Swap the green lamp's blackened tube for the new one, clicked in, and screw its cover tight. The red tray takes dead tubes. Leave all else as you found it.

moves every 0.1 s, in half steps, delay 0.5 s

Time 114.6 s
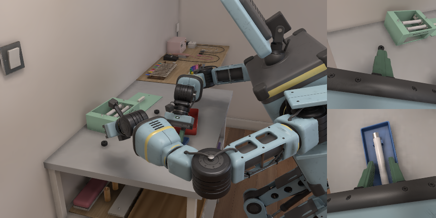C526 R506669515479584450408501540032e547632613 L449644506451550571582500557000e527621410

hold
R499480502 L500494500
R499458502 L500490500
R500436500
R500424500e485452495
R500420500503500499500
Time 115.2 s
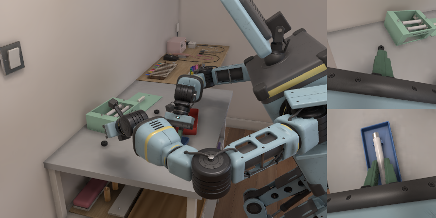C526 R506669515478583450408500540014e547632613 L449644506451550571582500557000e527621410

R500426500
R500442500
R500460500
R500480500
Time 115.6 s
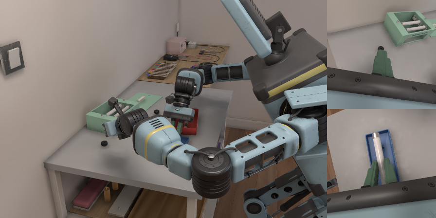C526 R506658515478583449408500540014e546628613 L449642506451550571582500557000e527621410

R500494500
hold
hold
B501500503
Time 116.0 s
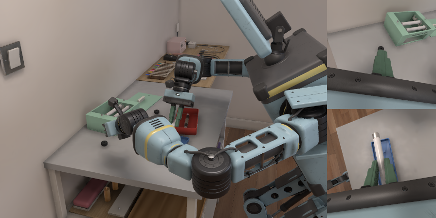C526 R506643515478584450408500540014e543618612 L449642506451550571582500557000e527621410

B502499513
B503498528
B505497542
B507497554
B508497563
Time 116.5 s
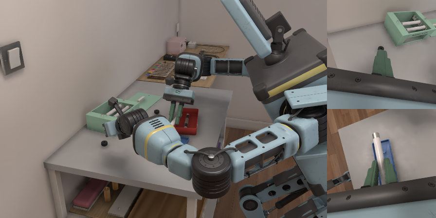C526 R506642515478584450408500540014e543617612 L449642506451550571582500557000e527621410

B509496569
B509496572
B509496572
B509496568
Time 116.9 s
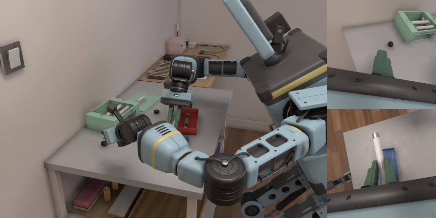C526 R504642504483584448405500531014e534617606 L449642490444550566576500565000e534621403

B508496562
B507497553
B505498542
B503498528
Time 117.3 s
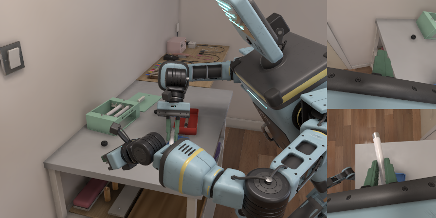C526 R504642480495584446401500510014e512617586 L453642454431550553561500579000e554621388

B502499513
hold
hold
hold
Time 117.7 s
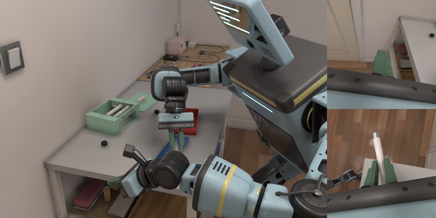C526 R508642460504584446400500492014e496617565 L462642426423550540546500589000e575621378

hold
R487500521500502500500
R471502545500506500500
R457502568500510500500
